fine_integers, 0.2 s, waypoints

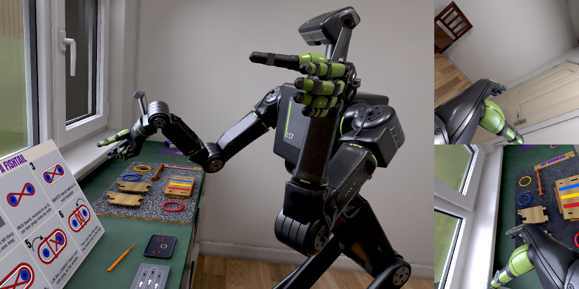R 623 -280 202, 88 -7 -47, -35 -76 -55, 96, tips 15 -9 124, 24 101 126, 6 103 125, -10 40 66, -22 39 59. L 456 422 517, 100 6 6, 5 -99 13, 96, tips 15 12 123, 21 -106 124, 4 -106 125, -13 -107 122, -28 -104 102. Base. Camera 690 810 515, -37 -90 -24, -93 35 10
62307,-28023,20208,-22926,8988,-14123,9600,1507,-909,12397,2395,10145,12573,605,10340,12534,-974,4024,6614,-2164,3940,5949,45591,42166,51732,21080,1989,22536,9600,1501,1196,12309,2111,-10564,12424,396,-10618,12530,-1256,-10691,12154,-2815,-10437,10222,0,0,0

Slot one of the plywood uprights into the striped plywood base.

60774,-30232,11095,-28031,8362,-7193,9599,1510,-916,12427,2417,10350,12502,610,10325,12582,-977,4051,6620,-2132,3862,5994,45609,42211,51714,21073,1984,22549,9600,1500,1195,12310,2112,-10562,12425,396,-10616,12531,-1257,-10692,12153,-2816,-10436,10223,15,40,6
